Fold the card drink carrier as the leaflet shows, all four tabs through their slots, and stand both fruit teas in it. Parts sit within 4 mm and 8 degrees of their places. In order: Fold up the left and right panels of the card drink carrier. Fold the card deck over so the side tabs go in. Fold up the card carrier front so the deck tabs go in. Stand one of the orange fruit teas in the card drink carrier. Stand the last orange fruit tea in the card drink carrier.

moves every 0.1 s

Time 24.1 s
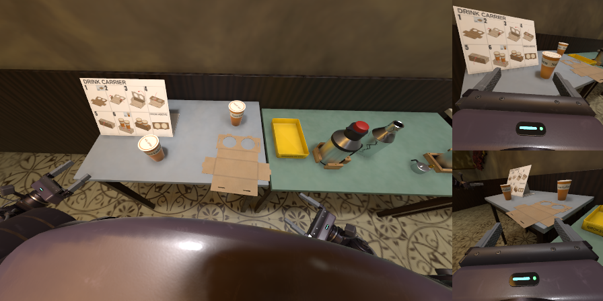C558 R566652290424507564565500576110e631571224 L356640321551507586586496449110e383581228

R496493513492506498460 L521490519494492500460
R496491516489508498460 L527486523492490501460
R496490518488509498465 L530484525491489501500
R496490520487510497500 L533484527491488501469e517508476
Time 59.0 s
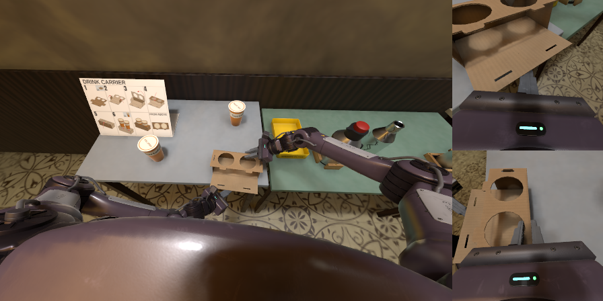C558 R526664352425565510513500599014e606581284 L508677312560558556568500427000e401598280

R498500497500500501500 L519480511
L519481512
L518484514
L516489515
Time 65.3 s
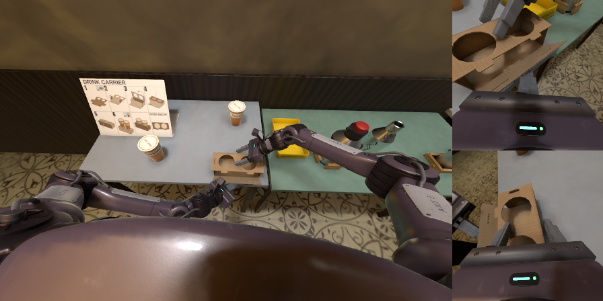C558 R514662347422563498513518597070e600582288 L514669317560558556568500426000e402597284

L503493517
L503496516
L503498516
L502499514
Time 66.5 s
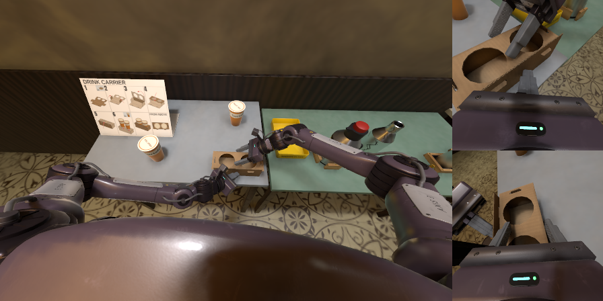C558 R514662347422563499513518598071e600582288 L515667327560558555567500426000e403594287

R503493497 L489475483e485487497
R506481499501500499500 L487464487500499500540
R515470501502501501500 L487457498501499499540
R527470500503503501500 L488457509501499499540
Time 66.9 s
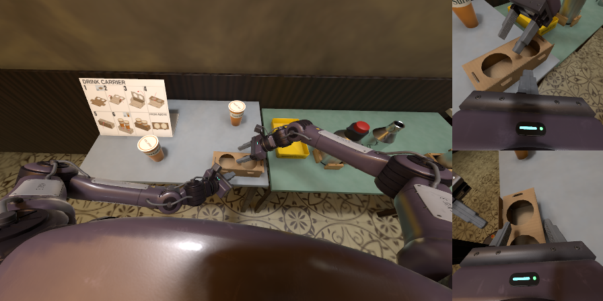C558 R517655347422563500514517598070e605579286 L509652323560557556568500427000e395587285

R538477500505505502500 L493467525501498499540
R545484499506507504500 L498479539501498499540
R549488498506508504500 L501489547501498499540
R548488499507507504500 L503495549501498499540
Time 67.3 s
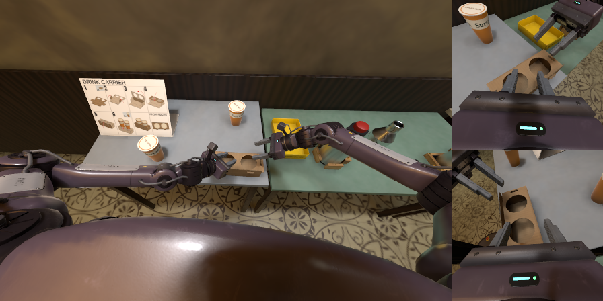C558 R536646348420559513523510597070e618574273 L507642339559555559571500429046e392580288

R543489498506507504500 L503498548501498499540
R539490498506507504500 L502498548501498499540e514498518
R534491498505506503500 L501497548501498500535
R529492498504505502500 L502497549501498500500
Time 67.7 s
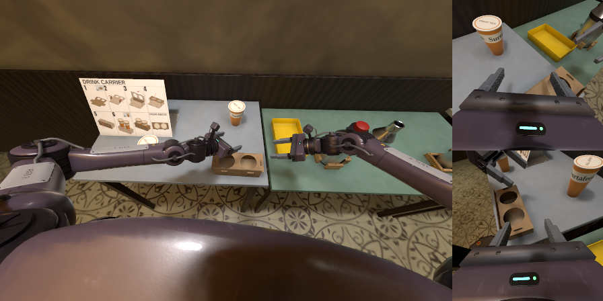C558 R554642347419553526533503595070e626571260 L508641361558554561573500431104e398579295

R523493499503503502500 L502497549501498499500
R517495499502503502500 L502498548501498499500
R509497499502502501500 L502498548501498499500
L502498547501498499500
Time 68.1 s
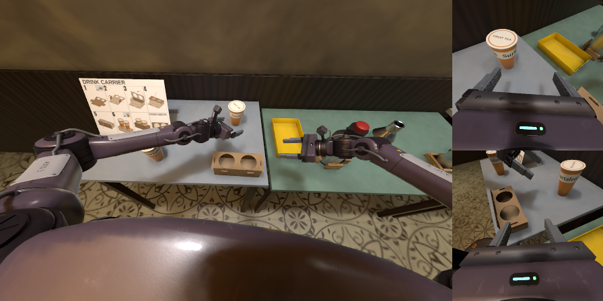C558 R562640347419550532537500593070e628569255 L509641381557553563574500433110e406580302

L501496546
L501497543501499499500
L501497539501498499500
L501499532501498500500
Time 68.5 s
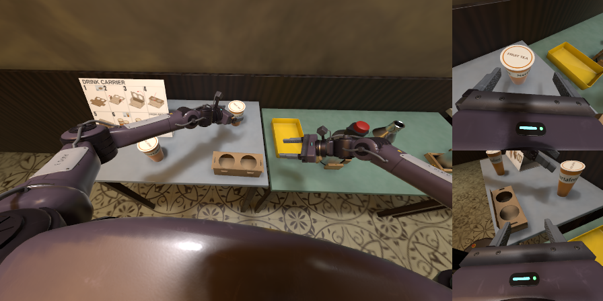C558 R562640347419550532537500593070e628569255 L510640403556551565576500435110e417580308

L500497526
L500498520
L499498511500499499500
hold
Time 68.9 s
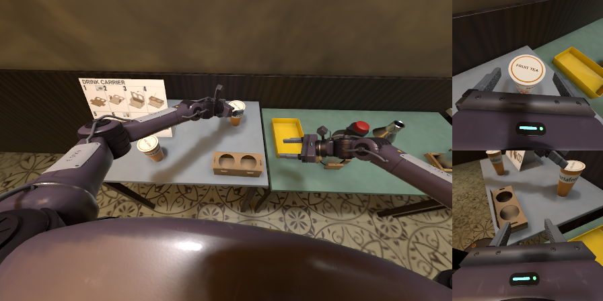C558 R562640347419550532537500593070e628569254 L510639413555550566577500436110e424580311

hold
hold
hold
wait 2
R498499500 L498500499
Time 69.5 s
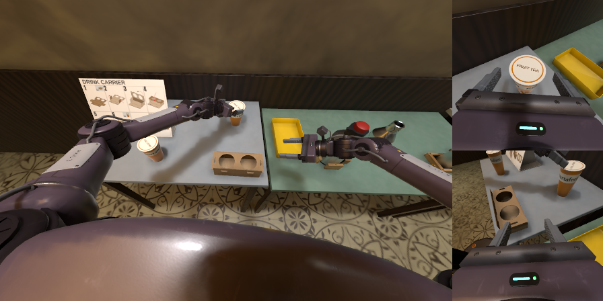C558 R562640347419550532537500593070e628569255 L510639413555550567577500436110e424580311

hold
hold
hold
L503506503501501500500
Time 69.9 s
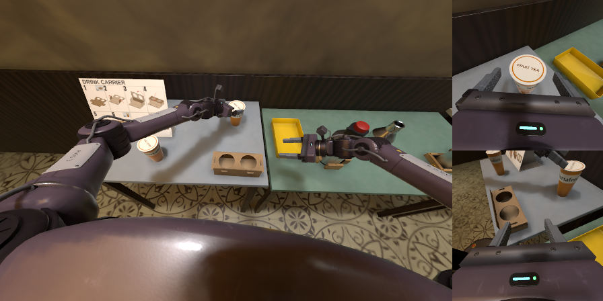C558 R562640347419550532537500593070e628569255 L510640413555550567577500436110e424580311

L507514508501502500500
L511521511500502500500
L512523513500502500500
L511521511
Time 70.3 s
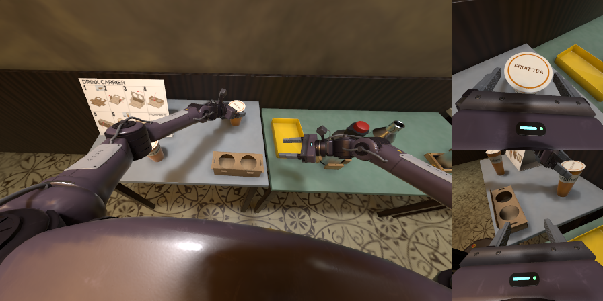C558 R562640347419550532537500593070e628569255 L515650419558550565575500434110e437583313

L508517509
L506514506
L504510504
L501504501
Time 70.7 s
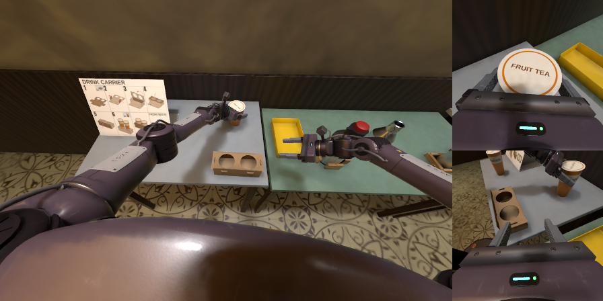C558 R562640347419550532537500593070e628569255 L519656423558550565575500433110e455585312

hold
hold
L496498496500500500471
L497498496
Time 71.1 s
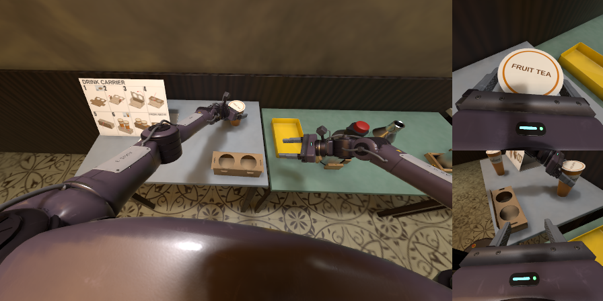C558 R562640347419550532537500593070e628569255 L518656423558550565575500433110e459585312

hold
hold
hold
hold
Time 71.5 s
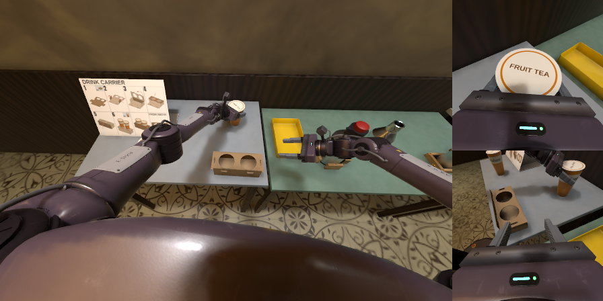C558 R562640347419550532537500593070e628569255 L518656423558550565575500433085e459585312

hold
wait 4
L498487495
L498476492
L499468486
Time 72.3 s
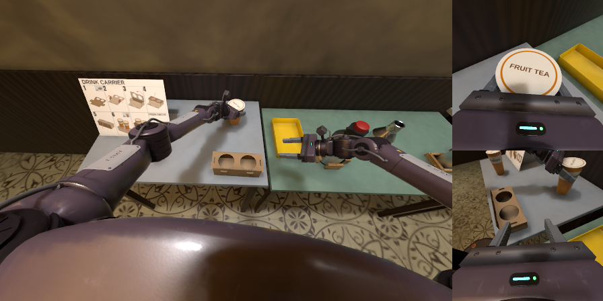C558 R561640347419550532537500593070e627569254 L518652421557550565575500434085e448584313

L502467478
L506469469
L508475460
L509481453
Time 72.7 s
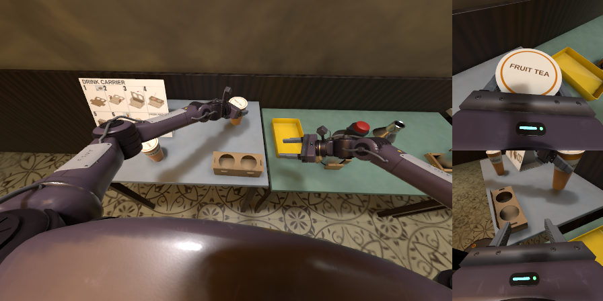C558 R562640347419550532537500593070e628569254 L520641409557550565575500434085e429582312

L509484452
L509486452
L508486451
L509487451
